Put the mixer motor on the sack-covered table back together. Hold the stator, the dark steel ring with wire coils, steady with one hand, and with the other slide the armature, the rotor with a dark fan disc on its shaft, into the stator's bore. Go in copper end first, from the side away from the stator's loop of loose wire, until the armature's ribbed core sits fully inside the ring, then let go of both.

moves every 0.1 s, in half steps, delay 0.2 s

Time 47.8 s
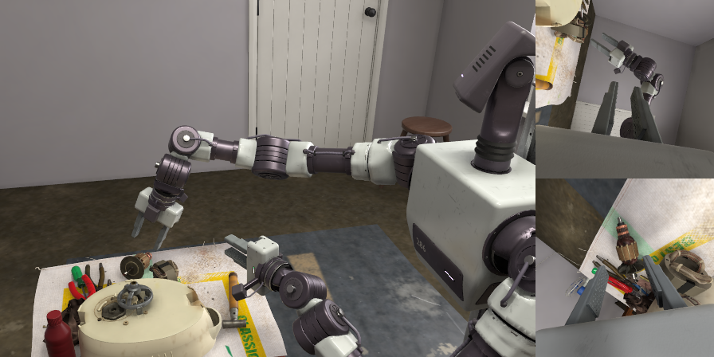C526 R423686531462592504587537469058e507628545 L480653486430500572500400501022e565686394

R478568501
R479558502
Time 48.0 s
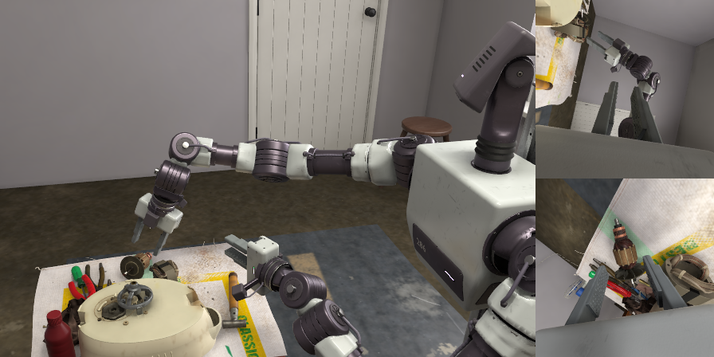C526 R423692531462593504588537469058e507630543 L480653486430500572500400501022e565686394

R483544503
R488532503
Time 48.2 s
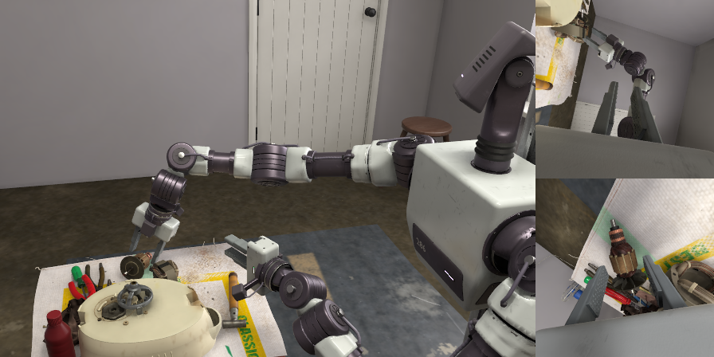C526 R420698531463593503588536469058e506631540 L480653486430500572500400501022e565686394

R493518501
hold
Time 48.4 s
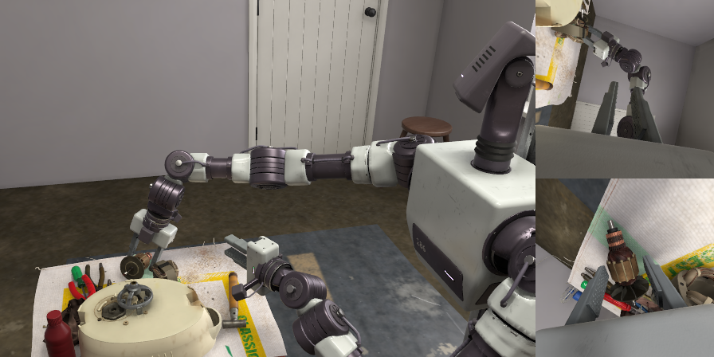C526 R419703531463593503588536469058e505632537 L480653486430500572500400501022e565686394

hold
R499502502
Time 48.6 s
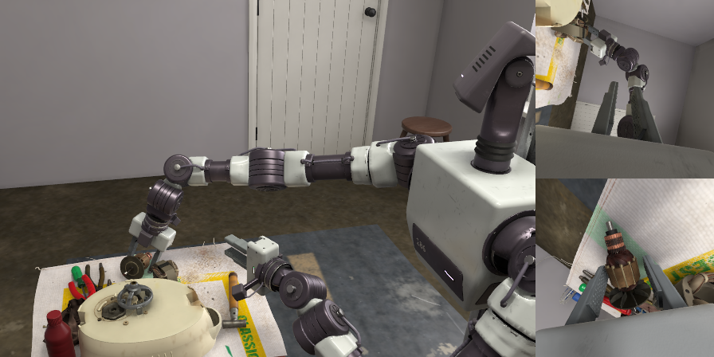C526 R418705531463593503588536469058e505632535 L480653486430500572500400501022e565686394

hold
hold
hold
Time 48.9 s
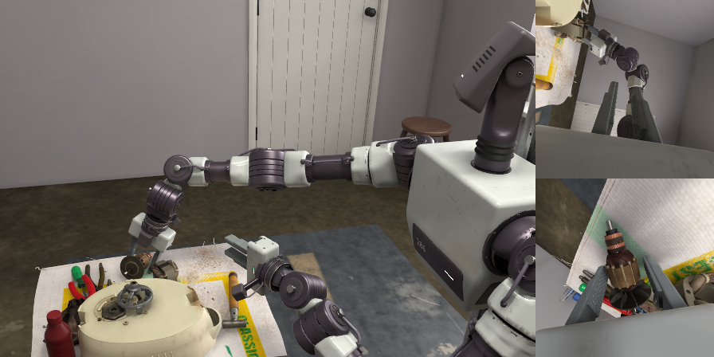C526 R418705531463593503588536469058e505632535 L480653486430500572500400501022e565686395

hold
hold
R501504503
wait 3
R501504503500498500460
R501504503500498500460
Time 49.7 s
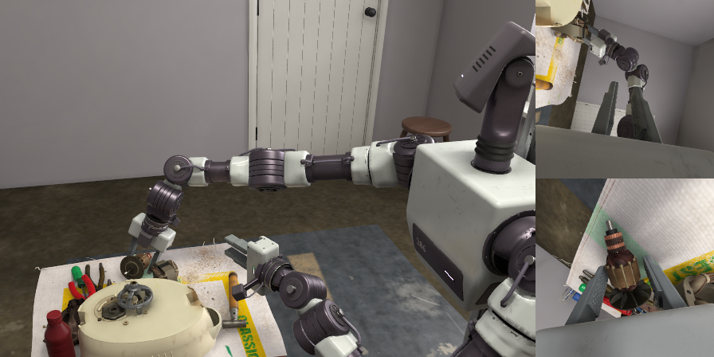C526 R418705531463593503588536469058e505632535 L480653486430500572500400501022e565686394

R501504503500500500460
R501502503500500500460
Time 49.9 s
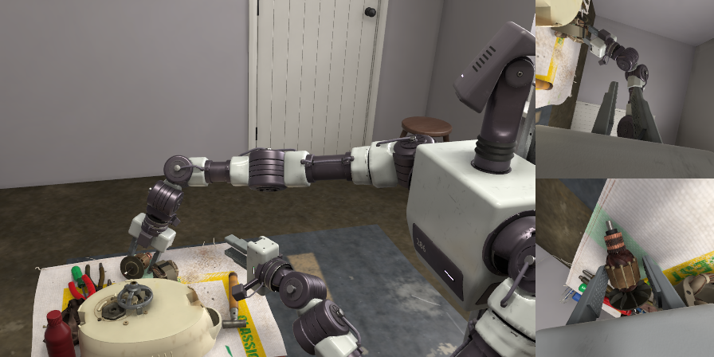C526 R418705532463593503588536469053e505632535 L480653486430500572500400501022e565686394

R501502503500500500490
R499502502500500500490
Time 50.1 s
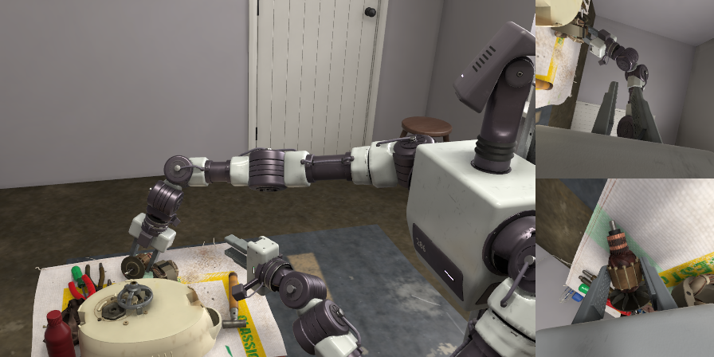C526 R418705532463593503588536469047e505632535 L480653486430500572500400501022e565686394

R501490503500498500490
R504470502501492503500
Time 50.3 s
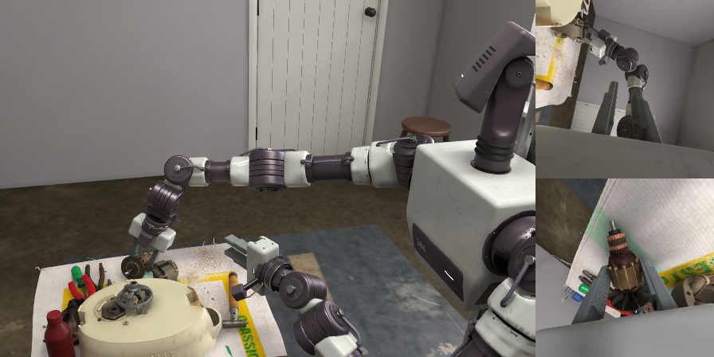C526 R418705532463593503588536469047e505632535 L480653486430500572500400501022e565686394

R506438501503484503500
R510406498504476506500
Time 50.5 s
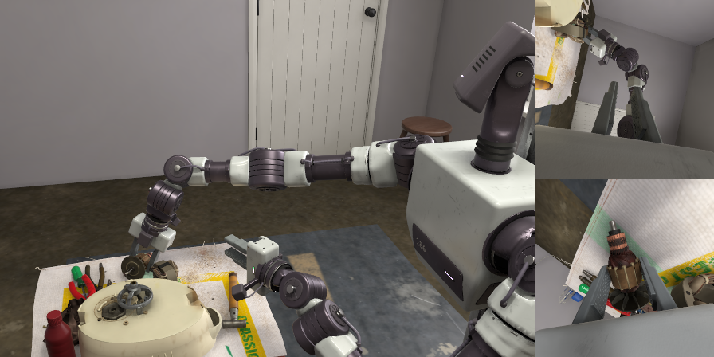C526 R418704532463593503588536470046e505632535 L480653486430500572500400501022e565686394

R517386492504470506500
R525382487506466507500
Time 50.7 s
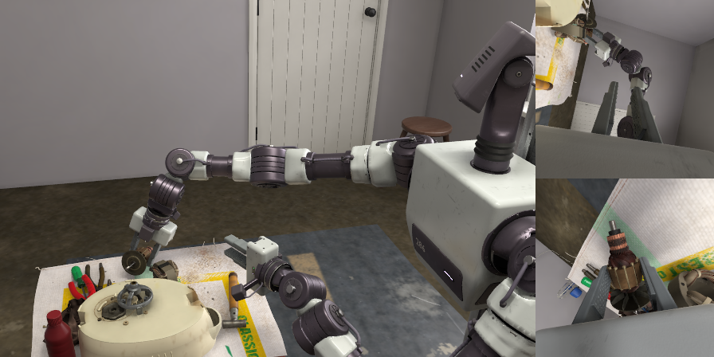C526 R419698532462592502589538476046e506631539 L480653486431500572500400501022e565687395

R535386481507462508500e509450539
R543400473507460508500e515436549
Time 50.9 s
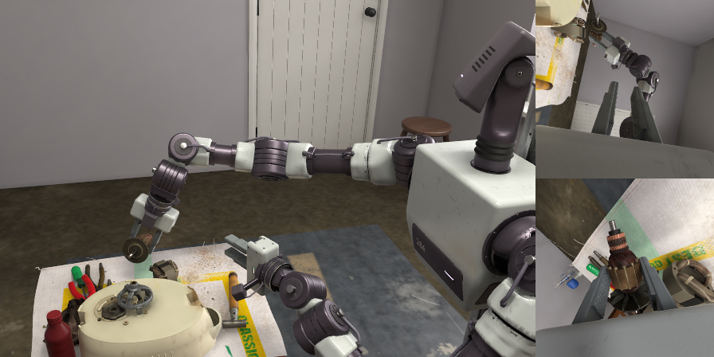C526 R420690531460592500590540482046e507628543 L480653486431500572500400501022e565686394

R554414467508458506500e525430557
R562432464506458505500e526434554
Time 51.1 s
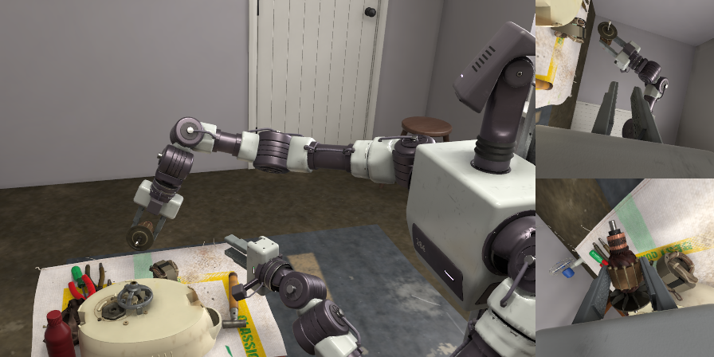C526 R423677528457590497590543498046e508625548 L480653486431500572500400501022e565687394

R568444461506458505500e525446546
R572454458506458505500e527454538 Le505498489
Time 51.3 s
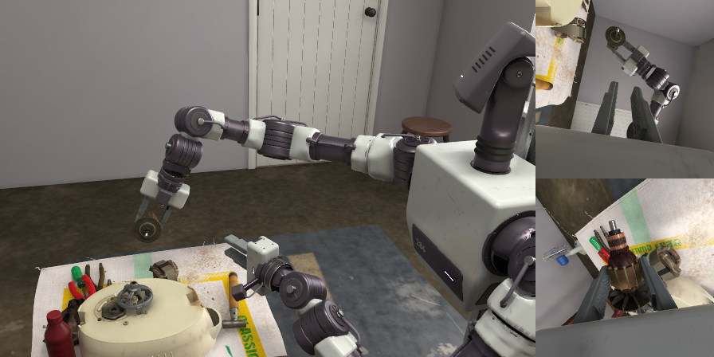C526 R427671526456589495589545508046e511619554 L480653486431500572500400501022e565687394

R574462452506458505500e526458534
R578470449506458507500e524460529
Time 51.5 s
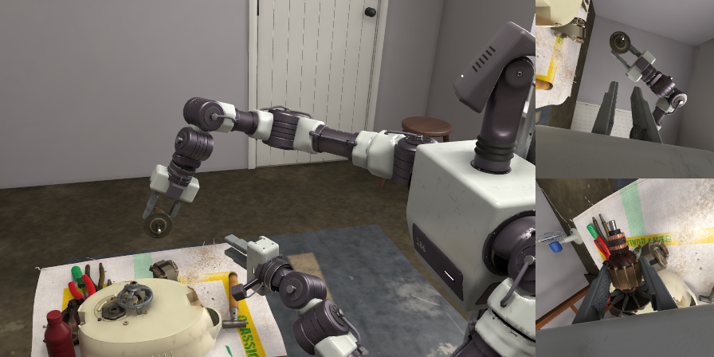C526 R433665522455589491586546521046e514614560 L480653486431500572500400501022e565687394

R580476448507458508500e523466526
R583480447507458508500e520466520
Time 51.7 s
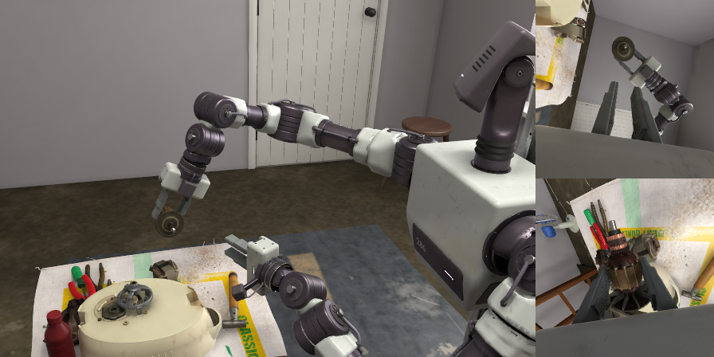C526 R441661517455588486580547536046e517610564 L480653486431500572500400501022e566686394

R574484452506464505500e513462510
R559490461503472503500e509464504
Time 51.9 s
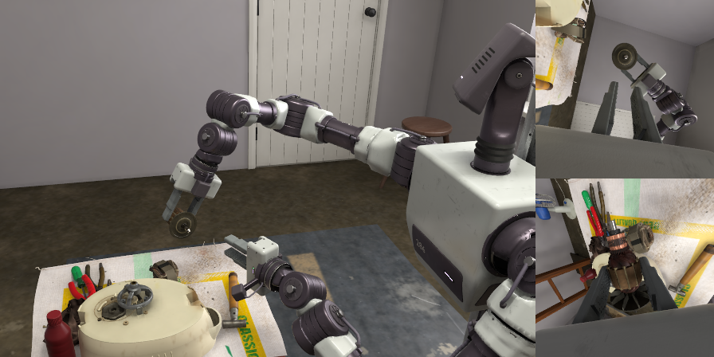C526 R449659512454587483574548548046e520607567 L480653486430500572500400501022e565687394

R537492475501482503500e503476499
Re498484495
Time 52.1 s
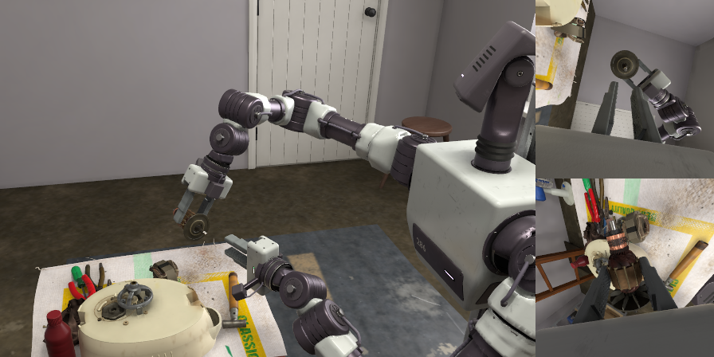C526 R456657507455587479567548557046e523604570 L480653486431500572500400501022e565686394

R505498498500496500500
hold
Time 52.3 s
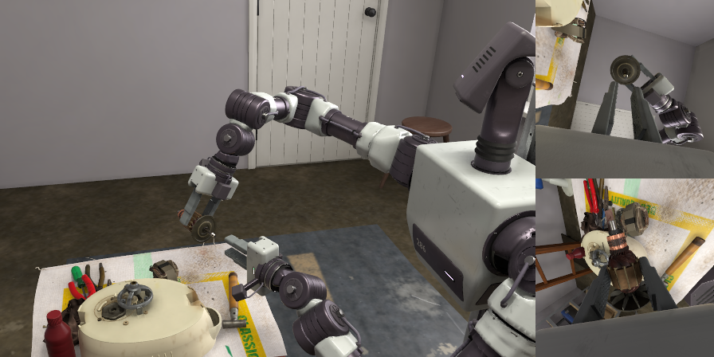C526 R459657505456587477563548561046e524602571 L480653486430500572500400501022e565687394

R502500501
L500502504
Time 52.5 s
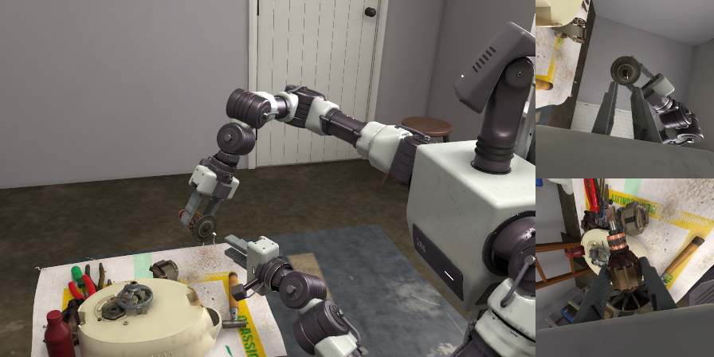C526 R459657505456587477563548561046e524601571 L480653486430500572500400501022e565687394

L492502514
L479502528503502499500
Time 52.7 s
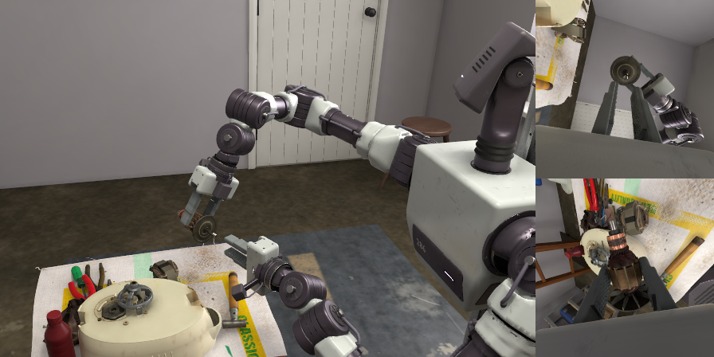C526 R459657505456587477563548561046e524601571 L480653486430500572500400501022e565687394

L464500541
L455500550501502498500
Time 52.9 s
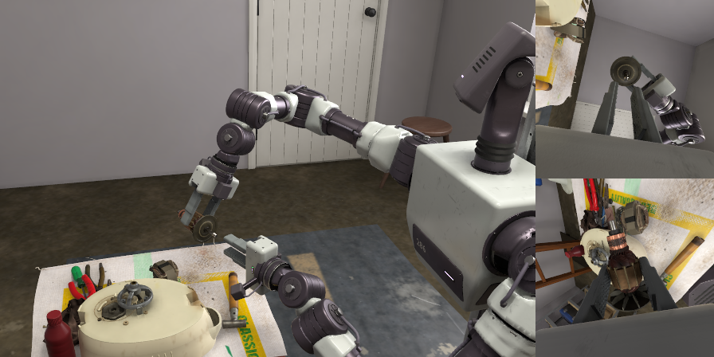C526 R459657505456587477563548561046e524601571 L479653487431500572500400501022e565686395

R501500503 L457500551
L462502546
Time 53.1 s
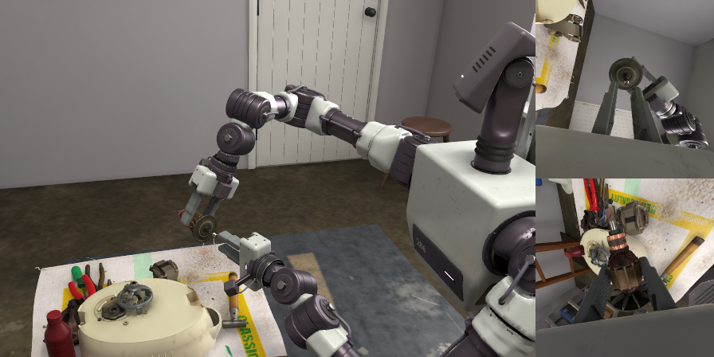C526 R459657505456587477563548561046e524601571 L476653490431500572500400499022e563685398

L471502535
L480502526
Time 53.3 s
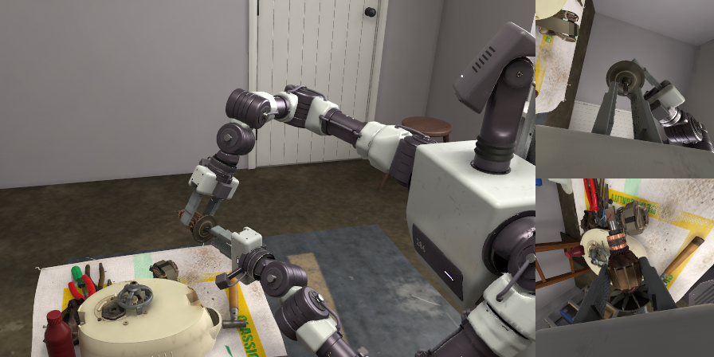C526 R459657505456587477563548561046e524601571 L471653496432500573499400500022e559683402

L489502515
hold
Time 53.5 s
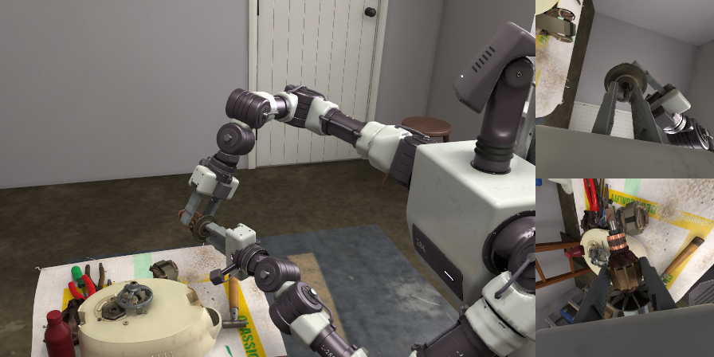C526 R459657505456587477563548561046e524601571 L468653499431500573499400500022e557681406

hold
hold
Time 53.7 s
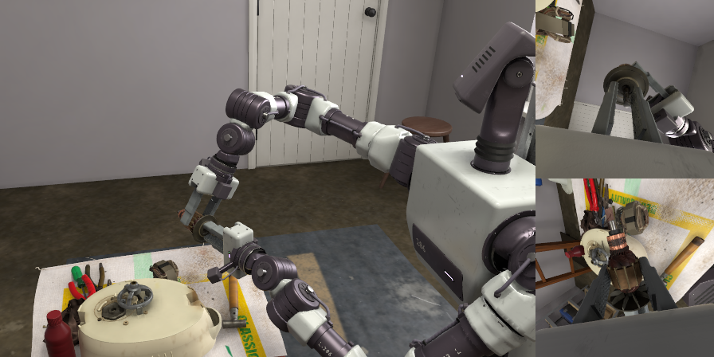C526 R459657505456587477563548561046e524601571 L467653500431500573499400500022e556681407

hold
L501502503499500502478
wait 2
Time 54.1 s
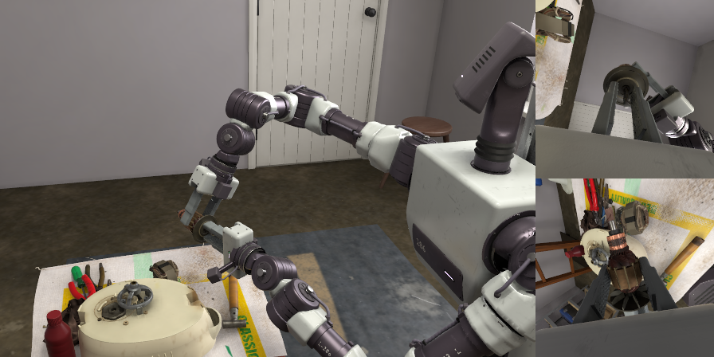C526 R459657505456587477563548561046e524601571 L467653500431500573499400500022e556681407

hold
hold
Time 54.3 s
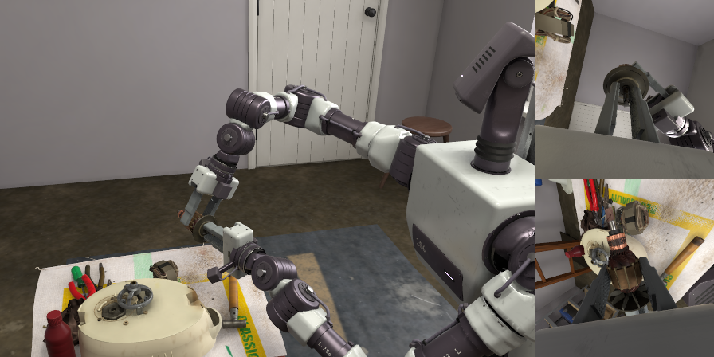C526 R459657505456587477563548561046e524601571 L467653500431500573500400500015e556681407

hold
hold
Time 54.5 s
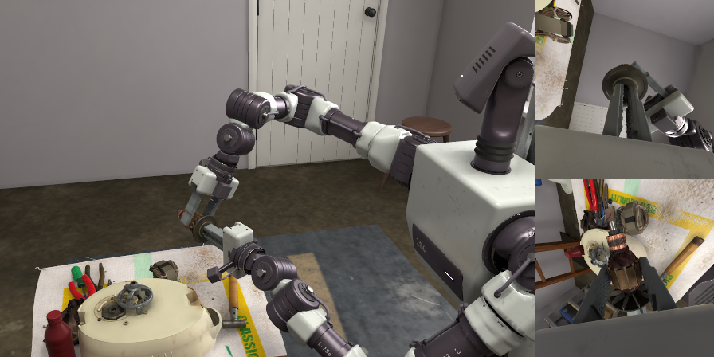C526 R459657505456587477563548561046e524601571 L467653500431500573500400500008e556681407

hold
R501500503499500502540
